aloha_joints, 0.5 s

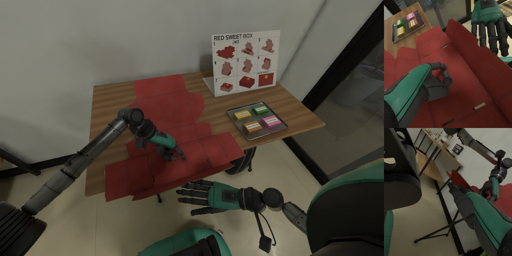R joints -43 32 3 127 86 -42 -83, 244 -139 678, 19 34 -92, 45 81 39, 29, tips 55 104 74, 27 144 97, 4 153 102, -17 145 97, -38 119 90. L joints 52 12 -57 77 69 -82 -37, 426 -51 715, -27 16 -95, 3 99 16, 0, tips 33 -78 94, 27 -118 118, 5 -40 64, -10 -37 59, -22 -37 54. Torso joints 203. Base. Head -20 41. Camera 151 -28 1245, 58 -25 -77, -33 -94 6
[0.907, 0.207, -0.990, 1.347, 1.209, -1.430, -0.653, 0.00, 0.033, -0.078, 0.094, 0.027, -0.118, 0.118, 0.005, -0.040, 0.064, -0.010, -0.037, 0.059, -0.022, -0.037, 0.054, -0.744, 0.552, 0.052, 2.220, 1.510, -0.725, -1.451, 0.31, 0.055, 0.104, 0.074, 0.027, 0.144, 0.097, 0.004, 0.153, 0.102, -0.017, 0.145, 0.097, -0.038, 0.119, 0.090, 0.203, 0.000, 0.000, 0.000, -0.341, 0.722]

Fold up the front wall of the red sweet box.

[0.916, 0.194, -1.016, 1.326, 1.177, -1.439, -0.632, 0.00, 0.033, -0.078, 0.095, 0.024, -0.112, 0.120, 0.005, -0.040, 0.064, -0.010, -0.037, 0.059, -0.022, -0.037, 0.054, -0.539, 0.564, -0.021, 2.195, 1.296, -0.691, -1.193, 0.30, 0.055, 0.104, 0.074, 0.027, 0.144, 0.097, 0.004, 0.153, 0.102, -0.018, 0.145, 0.097, -0.041, 0.125, 0.082, 0.203, 0.000, 0.000, 0.001, -0.341, 0.722]
